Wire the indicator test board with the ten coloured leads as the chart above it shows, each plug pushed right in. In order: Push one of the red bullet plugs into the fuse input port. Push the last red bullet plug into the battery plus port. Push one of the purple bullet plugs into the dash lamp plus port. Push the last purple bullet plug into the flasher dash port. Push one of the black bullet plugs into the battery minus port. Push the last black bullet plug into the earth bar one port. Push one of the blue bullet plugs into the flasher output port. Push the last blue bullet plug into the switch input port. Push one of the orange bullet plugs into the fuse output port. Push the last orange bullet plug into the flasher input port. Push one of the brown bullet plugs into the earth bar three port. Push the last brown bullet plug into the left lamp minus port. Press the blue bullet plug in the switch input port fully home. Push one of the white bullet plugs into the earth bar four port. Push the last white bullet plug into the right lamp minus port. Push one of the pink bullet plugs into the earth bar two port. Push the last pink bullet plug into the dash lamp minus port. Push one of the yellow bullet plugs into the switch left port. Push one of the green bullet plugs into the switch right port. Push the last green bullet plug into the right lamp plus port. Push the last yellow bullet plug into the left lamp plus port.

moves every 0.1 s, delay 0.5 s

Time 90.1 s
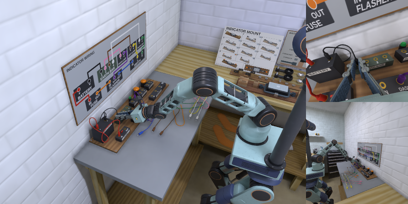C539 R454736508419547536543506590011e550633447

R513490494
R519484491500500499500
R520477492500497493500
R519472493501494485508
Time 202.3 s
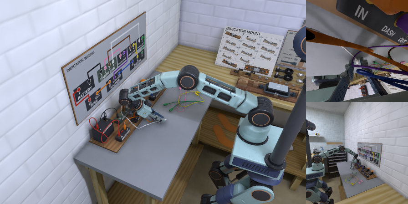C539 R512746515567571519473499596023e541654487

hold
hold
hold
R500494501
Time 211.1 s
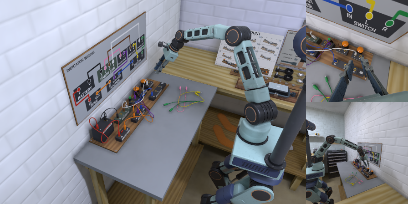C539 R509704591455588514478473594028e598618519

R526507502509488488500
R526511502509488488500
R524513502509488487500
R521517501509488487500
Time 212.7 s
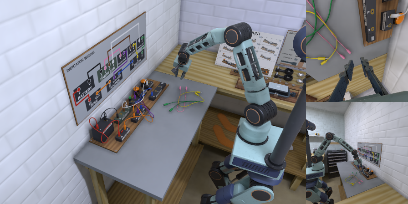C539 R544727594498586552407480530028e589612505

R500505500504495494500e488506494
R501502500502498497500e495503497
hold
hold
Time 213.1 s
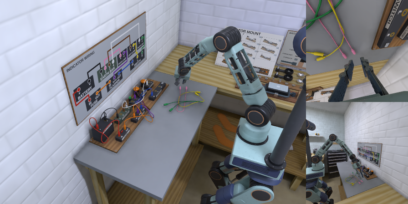C539 R545736593503579562401493513028e575617500

hold
hold
hold
R500501501
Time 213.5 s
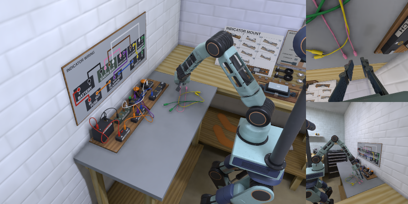C539 R546738593504575566400499507028e572619498

hold
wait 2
R499507497500500500495
R499514495499500501500
R499516496
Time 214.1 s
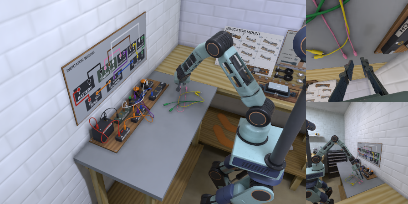C539 R546738593504575566400499507028e572619498

R500513499
R500510500
R500506500
hold
R500501500
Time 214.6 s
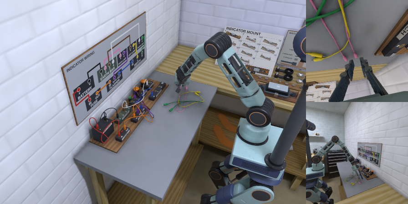C539 R545743592503575566400498507023e569621498

R500500500500500500477
R500500500
hold
hold
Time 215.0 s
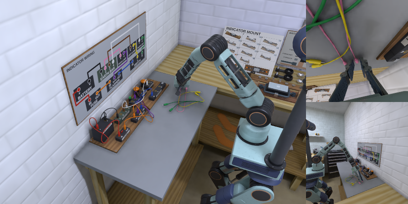C539 R545746592503575566400498507023e567623498

hold
hold
hold
hold
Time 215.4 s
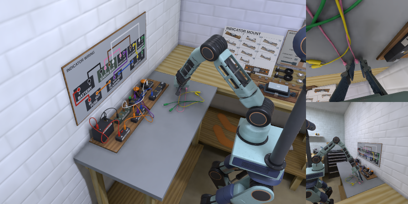C539 R545746592503575566400498507012e567623498

R504496503
R509490507500501500500
R517481513501504503500
R523473517501508506500
R528468520501511507500
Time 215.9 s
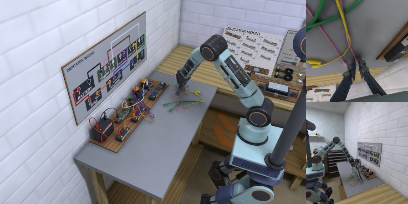C539 R546746592503575566400498507011e567623498

R530465521501512508500
R528460518502513509500
R525457514502512509500
R519452508502512509500
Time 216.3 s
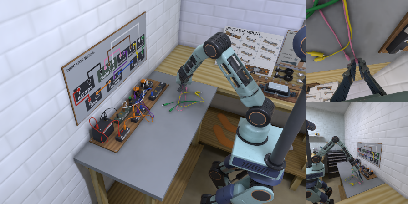C539 R552738597504575566401494513011e573619499

R516450503501513509500
R511449498501513508500
R509450496501512508500
R507448494502512509500
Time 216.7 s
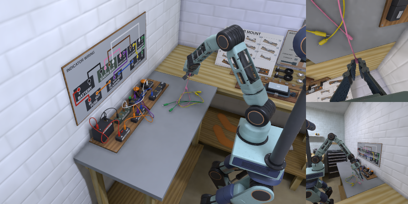C539 R565719606507574567408479533011e587611500

R505449493502512509500
R501449492502513508500
R498450490501513508500
R495449487501512509500
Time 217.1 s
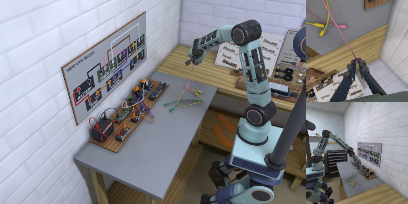C539 R569699606510574567417469547011e599603492

R493449486502512509500
R492450486502513508500
R491451486502513508500
R491450486502513509500
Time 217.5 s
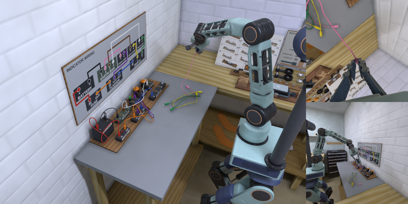C539 R570674601513574566434456561011e606599484

R491450486502512509500
R491451486501512508500
R490451486501512508500
R490451486502512508500
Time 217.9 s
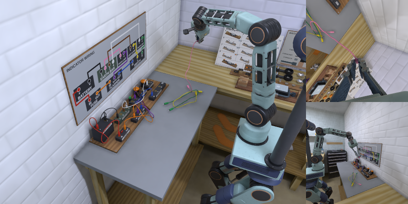C539 R567651595515574566453447571011e609597479

R491451487502513508500
R492457488502513509500
R493466490502512508500
R496477493502509506500
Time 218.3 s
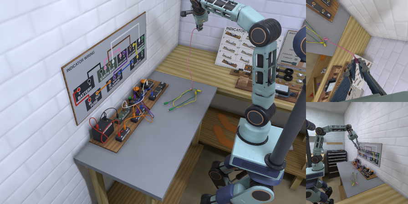C539 R563632589517575564472442576011e607597479

R497486496501507505500
R499493499
hold
hold
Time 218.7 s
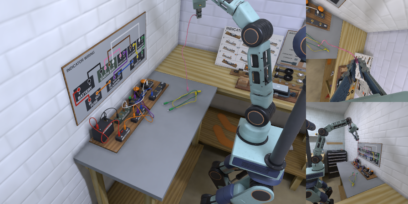C539 R560614584519576563494437578011e601600483

hold
hold
hold
hold
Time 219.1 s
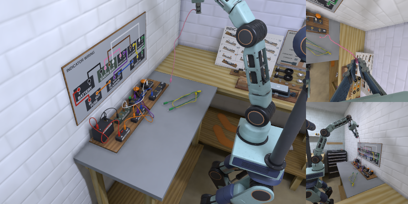C539 R559610583520576562502437577011e598601485

hold
hold
hold
hold
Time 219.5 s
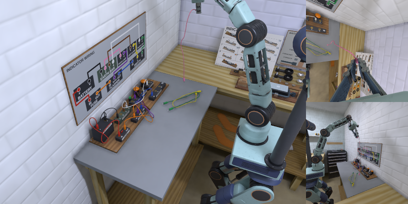C539 R560610583520576562502437577011e598601485

hold
hold
hold
hold
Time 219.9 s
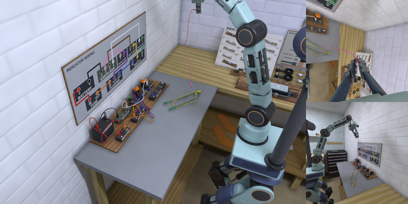C539 R560610583520576562502437577011e598601485

hold
hold
hold
hold
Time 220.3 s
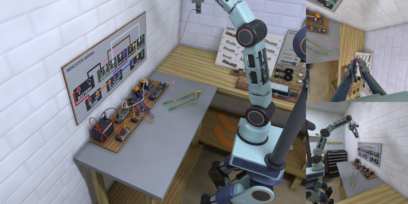C539 R559610583520576562502437577011e598601485

hold
hold
hold
hold
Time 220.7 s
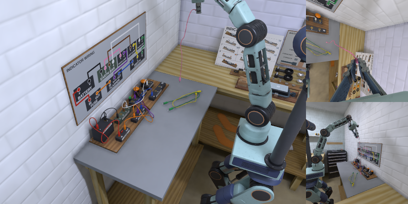C539 R560610583520576562502437577011e598601485

hold
hold
hold
hold
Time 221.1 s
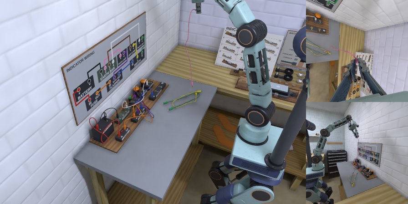C539 R559610583520576562502437577011e598601485

hold
hold
hold
hold
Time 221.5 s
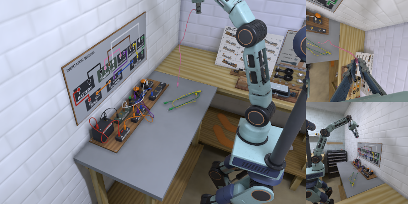C539 R559610583520576562502437577011e598601485

hold
hold
hold
hold
